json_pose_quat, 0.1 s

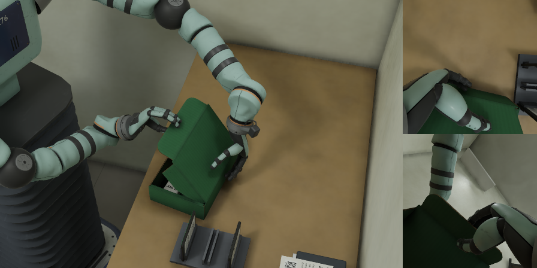R 445 171 177, 96 24 -14, 14 2 99, 23, tips 13 22 104, 18 58 105, 3 57 106. L 576 181 81, -22 -81 -55, -29 -48 83, 70, tips 12 2 104, 18 -80 106, 4 -80 105. Base. Camera 1003 -580 1211, -36 56 -75, 84 54 0
{"right": {"position": [0.445, 0.171, 0.177], "rotation": [0.403, 0.468, 0.592, 0.518], "gripper": 0.023, "thumb": [0.013, 0.022, 0.104], "index": [0.018, 0.058, 0.105], "middle": [0.003, 0.057, 0.106]}, "left": {"position": [0.576, 0.181, 0.081], "rotation": [0.476, 0.860, -0.183, -0.029], "gripper": 0.070, "thumb": [0.012, 0.002, 0.104], "index": [0.018, -0.080, 0.106], "middle": [0.004, -0.080, 0.105]}, "base": [0.000, 0.000, 0.000]}

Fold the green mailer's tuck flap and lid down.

{"right": {"position": [0.434, 0.169, 0.183], "rotation": [0.389, 0.480, 0.604, 0.504], "gripper": 0.021, "index": [0.018, 0.056, 0.105], "middle": [0.003, 0.056, 0.105]}, "left": {"index": [0.018, -0.081, 0.106]}}
